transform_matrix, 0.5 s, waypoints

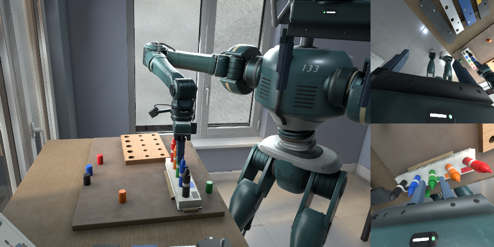R 383 -184 121, 1 0 -100, -66 -76 -1, 35. L 508 225 424, 0 0 -100, 0 -100 0, 110. Base. Camera 950 371 509, -68 -65 -34, -70 71 4
right matrix: 0.755 -0.655 0.007 0.383 -0.655 -0.755 0.001 -0.184 0.005 -0.006 -1.000 0.121; gripper: 0.035
left matrix: 1.000 0.001 0.001 0.508 0.001 -1.000 0.000 0.225 0.001 0.000 -1.000 0.424; gripper: 0.110
base: 0.000 0.000 0.000

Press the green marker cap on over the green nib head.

right matrix: 0.755 -0.655 0.008 0.367 -0.655 -0.755 0.001 -0.147 0.005 -0.006 -1.000 0.168
left matrix: 1.000 0.001 0.001 0.508 0.001 -1.000 0.000 0.226 0.001 0.000 -1.000 0.423
